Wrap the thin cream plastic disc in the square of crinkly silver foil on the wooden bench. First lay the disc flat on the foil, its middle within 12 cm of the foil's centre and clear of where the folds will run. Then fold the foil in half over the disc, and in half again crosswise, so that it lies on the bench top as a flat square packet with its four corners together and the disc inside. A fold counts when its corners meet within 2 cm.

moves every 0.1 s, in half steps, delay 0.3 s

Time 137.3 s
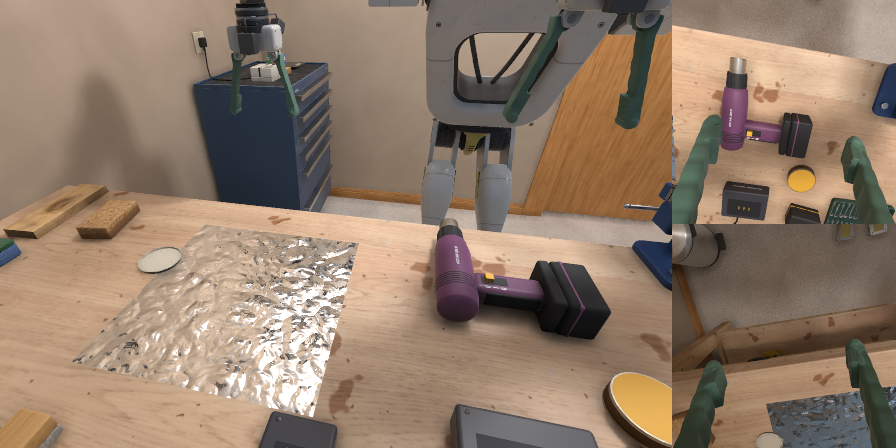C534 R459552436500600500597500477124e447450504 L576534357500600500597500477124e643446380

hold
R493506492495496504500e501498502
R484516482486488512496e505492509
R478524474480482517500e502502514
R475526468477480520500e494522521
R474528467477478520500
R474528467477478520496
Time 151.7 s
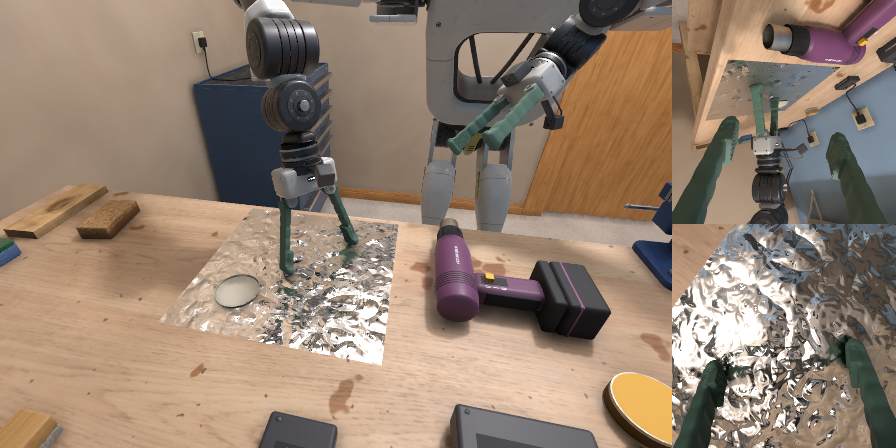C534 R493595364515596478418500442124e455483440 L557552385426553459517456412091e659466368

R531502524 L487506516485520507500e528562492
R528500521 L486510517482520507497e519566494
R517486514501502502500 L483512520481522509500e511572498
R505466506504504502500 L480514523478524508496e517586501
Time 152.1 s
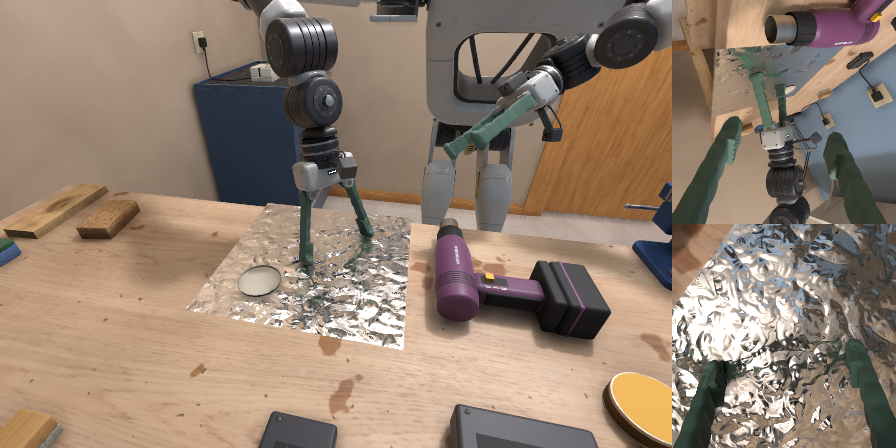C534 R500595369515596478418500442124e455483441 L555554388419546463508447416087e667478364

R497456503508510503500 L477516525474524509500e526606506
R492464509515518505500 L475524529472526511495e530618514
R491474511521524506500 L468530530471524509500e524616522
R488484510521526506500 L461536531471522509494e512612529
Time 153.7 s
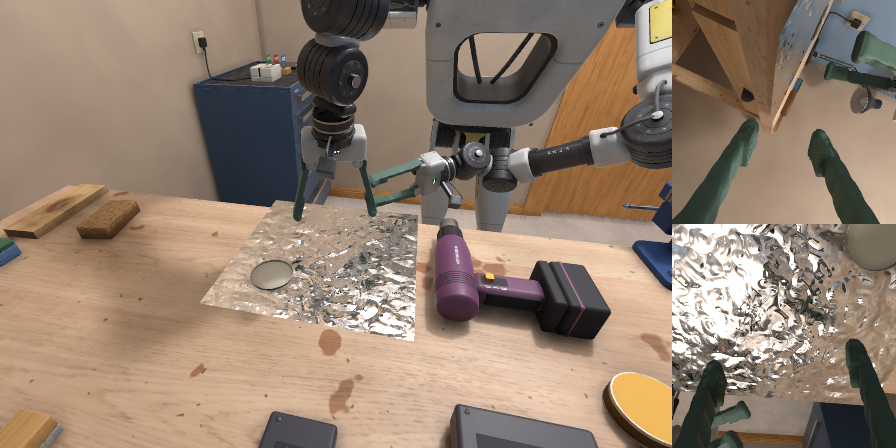C534 R498583380500598519400501496124e471472423 L517590412406514469494404473054e647552395

L485504486502498499497
L472510474502496499493
L465510469499496498500
L466510466499494498497
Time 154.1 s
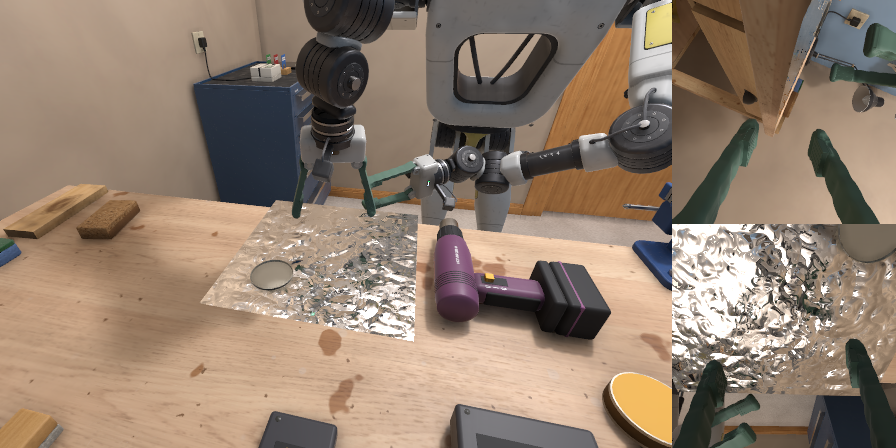C534 R497582380500598521400500499124e472471422 L515592413406514468494403475054e646555398

L466510466
L470508471502496499500e477490510
L481504484
L493502495
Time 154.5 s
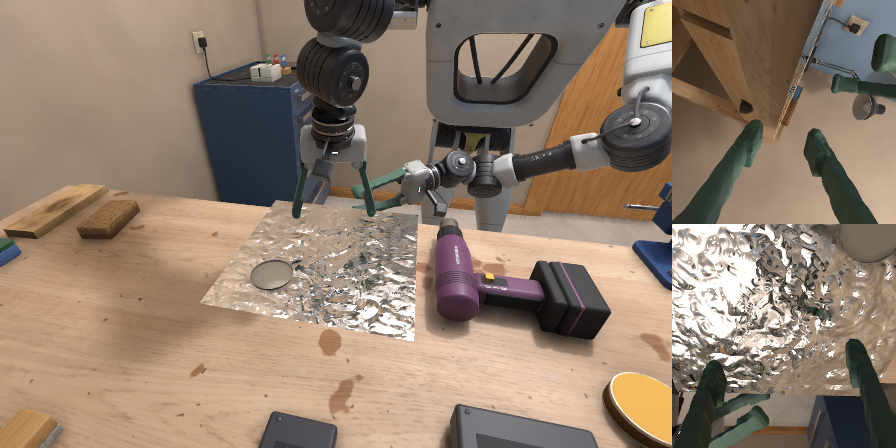C534 R497582380500598521400500499124e473471422 L509594407407514465494403475044e642555400

hold
L500498500499500498460
L500500500499500498460
L500500500500500500460
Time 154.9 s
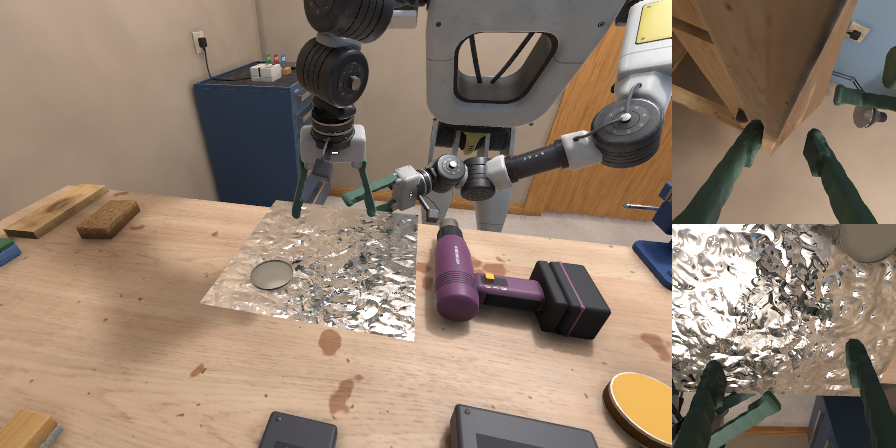C534 R497582380500598521400500499124e473471422 L504595403408515464494403474044e639554402

L500500500500500500462
hold
hold
hold
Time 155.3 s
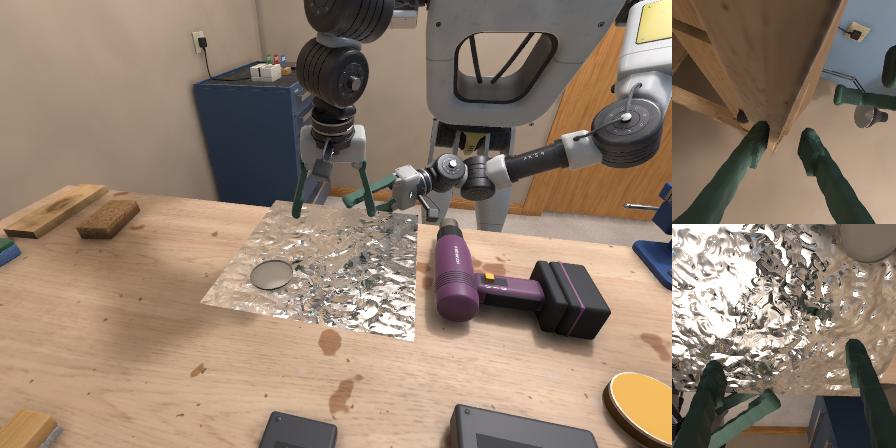C534 R497582380500598521400500499124e473471422 L504595403408515464494403475025e639554401

hold
R500506503507506499500 L507498523e506516513
R500512506516514497500 L511494546498500501500e512530526
R502516509521516497500e537520466 L514492559497498503500
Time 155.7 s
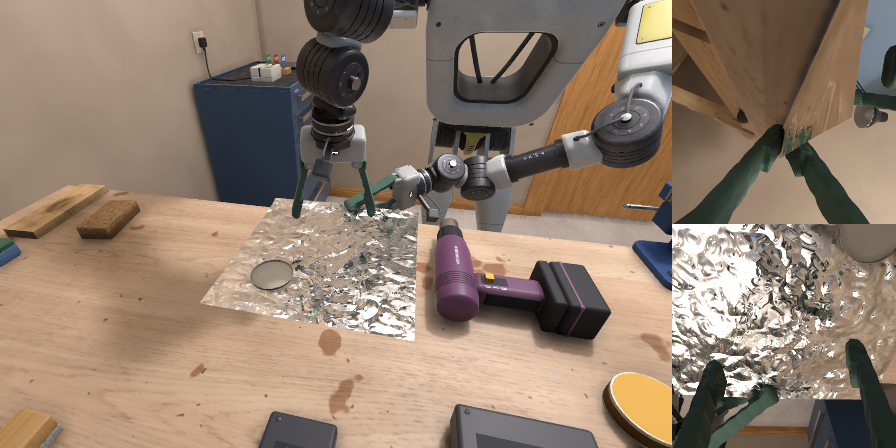C534 R497582380500598521400500499124e473471422 L504595403408515464494403475001e639554401

R501516507523516499500e548514464 L515490561496500501500
R501518507523518499500e551518461 L515490561496500501500e506526532
R501518507521518497500e552524463 L513494552e513534539
R501514507521516497500e554524464 L508496530e508522528
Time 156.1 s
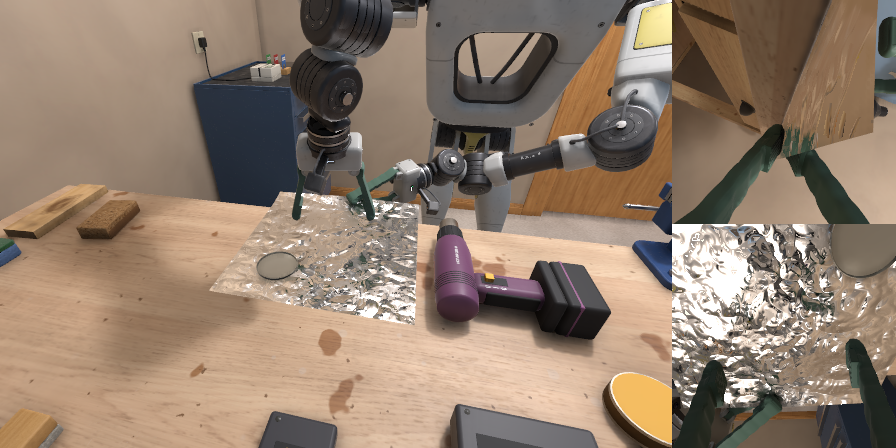C534 R497584381503595530400501507124e477474418 L506594411408515463494403476001e640558405

R500512506517514498500e549526468
R501508502510508499500
hold
hold
